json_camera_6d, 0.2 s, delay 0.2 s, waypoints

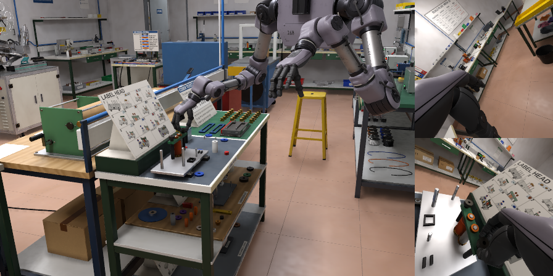R -110 -44 1772, 0 96 28, -91 11 -40, 20, tips 12 31 123, 22 66 125, 5 68 125, -12 42 56, -28 39 51. L 247 -137 1178, 2 100 9, 85 -6 53, 96, tips 15 12 123, 26 -105 124, 5 -106 125, -16 -106 122, -40 -102 103. Base. Camera 1424, -2 -95 -30
{"right": {"position": [-0.110, -0.044, 1.772], "rotation": [0.419, 0.253, -0.872, -0.908, 0.112, -0.404], "gripper": 0.020, "thumb": [0.012, 0.031, 0.123], "index": [0.022, 0.066, 0.125], "middle": [0.005, 0.068, 0.125], "ring": [-0.012, 0.042, 0.056], "little": [-0.028, 0.039, 0.051]}, "left": {"position": [0.247, -0.137, 1.178], "rotation": [-0.533, -0.071, 0.843, 0.846, -0.062, 0.529], "gripper": 0.096, "thumb": [0.015, 0.012, 0.123], "index": [0.026, -0.105, 0.124], "middle": [0.005, -0.106, 0.125], "ring": [-0.016, -0.106, 0.122], "little": [-0.040, -0.102, 0.103]}, "base": [0.000, 0.000, 0.000]}

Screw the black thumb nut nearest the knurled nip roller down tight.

{"right": {"position": [-0.113, -0.044, 1.773], "rotation": [-0.480, 0.275, -0.833, -0.877, -0.162, 0.452], "gripper": 0.002, "thumb": [0.020, 0.053, 0.115], "index": [0.021, 0.054, 0.122], "middle": [0.005, 0.057, 0.121], "ring": [-0.012, 0.042, 0.056], "little": [-0.027, 0.039, 0.052]}, "left": {"position": [0.246, -0.137, 1.178], "rotation": [-0.535, -0.085, 0.841, 0.845, -0.063, 0.531], "gripper": 0.096, "thumb": [0.015, 0.012, 0.123], "index": [0.026, -0.105, 0.124], "middle": [0.005, -0.106, 0.125], "ring": [-0.016, -0.106, 0.122], "little": [-0.040, -0.102, 0.103]}, "base": [0.000, 0.000, 0.000]}
